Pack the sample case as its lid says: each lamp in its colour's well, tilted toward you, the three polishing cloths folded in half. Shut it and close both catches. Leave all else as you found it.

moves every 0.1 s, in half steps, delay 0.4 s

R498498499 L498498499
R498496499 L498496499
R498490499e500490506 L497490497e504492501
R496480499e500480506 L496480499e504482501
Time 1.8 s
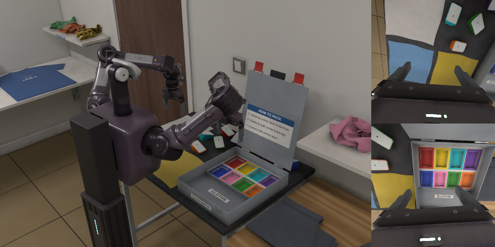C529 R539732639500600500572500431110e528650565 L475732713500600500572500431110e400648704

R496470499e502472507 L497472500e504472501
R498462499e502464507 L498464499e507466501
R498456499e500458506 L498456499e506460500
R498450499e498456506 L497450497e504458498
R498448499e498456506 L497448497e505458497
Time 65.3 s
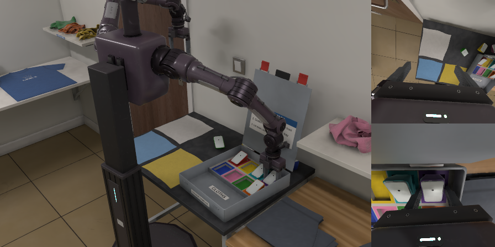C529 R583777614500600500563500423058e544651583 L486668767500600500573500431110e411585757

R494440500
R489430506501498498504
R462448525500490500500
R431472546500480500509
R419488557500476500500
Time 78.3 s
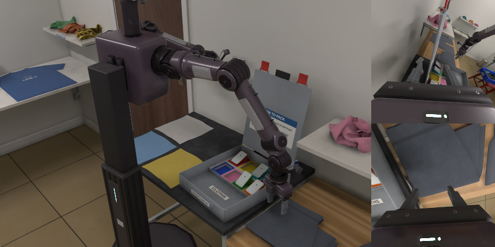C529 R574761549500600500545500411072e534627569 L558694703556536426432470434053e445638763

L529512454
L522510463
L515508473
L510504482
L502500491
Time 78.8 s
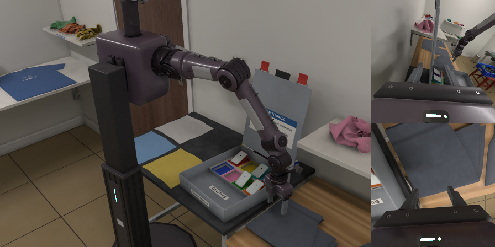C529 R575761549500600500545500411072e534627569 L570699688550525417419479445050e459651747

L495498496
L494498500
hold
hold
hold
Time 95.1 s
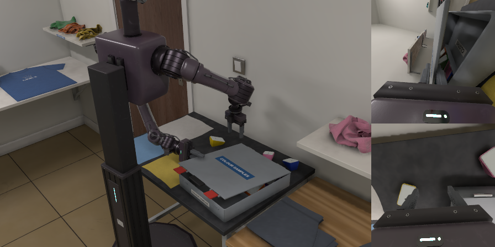C529 R555764698500600500565500424072e549670629 L508756635576504435488599492013e425701726

R572502430501464498500
R567506429500466497500
R559520438498470499500
R548538451500474500500
R525554474500484500500
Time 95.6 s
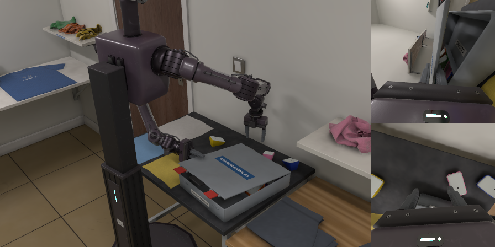C529 R578763681500600500587501451072e553663620 L508756635576504435488599492013e425701726

R505560491
R496550499
R494536500
R497518500
hold
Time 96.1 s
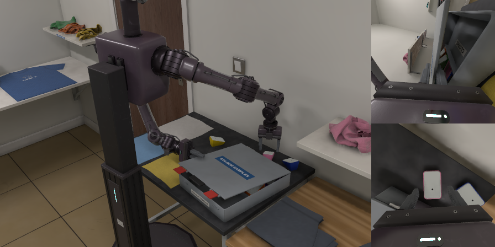C529 R591773668499600500596501472072e552663618 L508756635576504435488599492013e425701726

hold
R496496499500500500497
hold
hold
hold
R497498500501500498497
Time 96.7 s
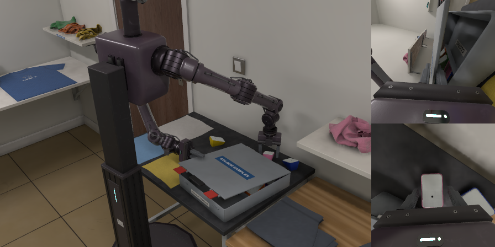C529 R591780668500600500596500472072e551668622 L508756635576504435488599492013e425701726

hold
R496498499498500499497
hold
R497496500500500500497
hold
R498498499500500500497
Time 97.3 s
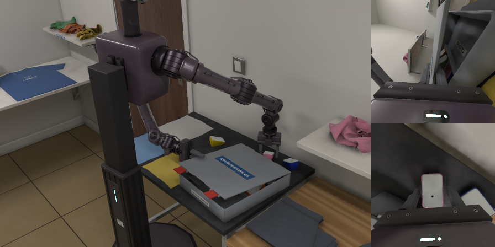C529 R591780669500600501596500472067e551668622 L508756635576504435488599492013e425701726

R497498500
R497496500500500500497
hold
R496498499500500500497
hold
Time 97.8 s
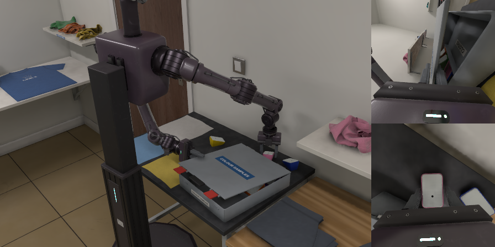C529 R591780668500600500596500472058e551668622 L508756635576504435488599492013e425701726

R497498500500500500497
hold
R497498500501500498497
hold
R496496499500500500497
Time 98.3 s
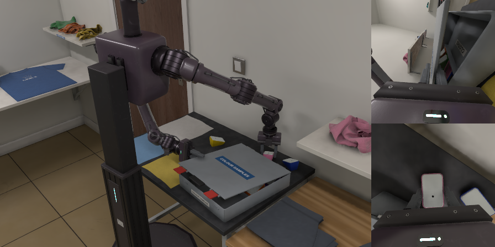C529 R591780668500600500596500472052e551668622 L508756635576504435488599492013e425701726

R496496499500500500497
R497498500500500500497
R498498499
hold
R497494500498500499497
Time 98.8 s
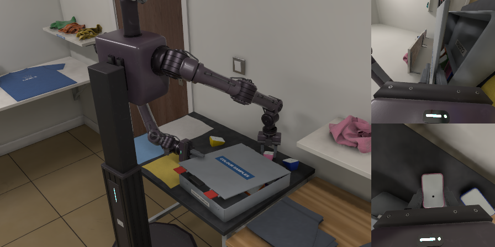C529 R591780668500600501596500472049e551668622 L508756635576504435488599492013e425701726

R497480500
R496464499
R493444502
R489432509500498500500e511466478
R468450533502492501500e508476497
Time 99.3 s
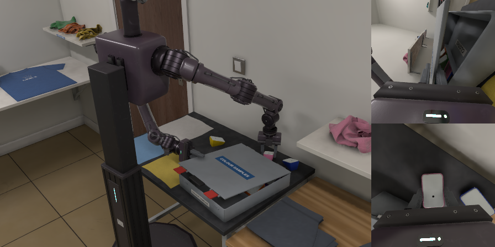C529 R591780669500600500596500472049e551668622 L508756635576504435488599492013e425701726

R446474559500484500500
R436490571500480500500
R436494571500480500500
R434496570500480500500
R431496570500480500500
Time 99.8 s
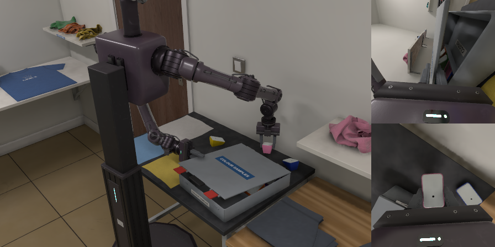C529 R588767672500600501597500475049e553661616 L508756635576504435488599492013e425701726

R429498563500478500500
R425498549500476500500
R420504513500474500500e498504509
R415508476500472500500
R415510458500472500500
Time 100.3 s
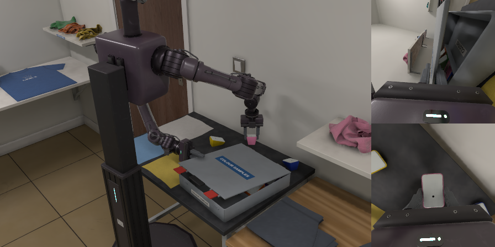C529 R572766690500600501600500492049e552664627 L508756635576504435488599492013e425701726

R413512456500472500500
R418512460500472500500
R424514466499476502500
R449528477499484502500
R474540488500490500500
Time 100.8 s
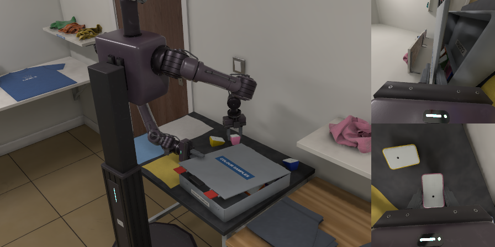C529 R548768693500600500598500519049e552666626 L508756635576504435488599492013e425701726

R487538494
R496528499
R497518500
R497512500500500500523
hold
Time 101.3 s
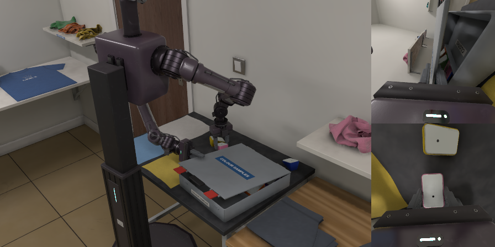C529 R532775685500600500593500538049e550670622 L508756635576504435488599492013e425701726

hold
hold
hold
hold
hold
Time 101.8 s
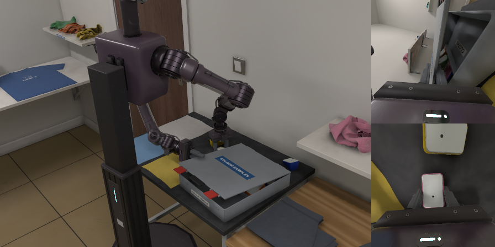C529 R532780685500600500592500538049e548672623 L508756635576504435488599492013e425701726

hold
R498482499
R498462499e511480496
R497442500
R500430500
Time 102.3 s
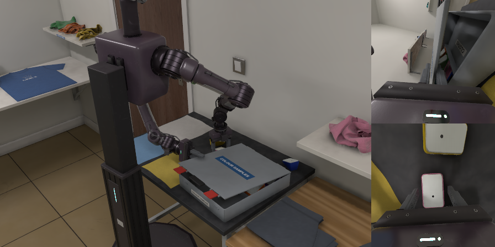C529 R532780685500600500593500538072e548672623 L508756635576504435488599492013e425701726

R527434497
R555448492500502500500
R576468486
R590484485
R593492485
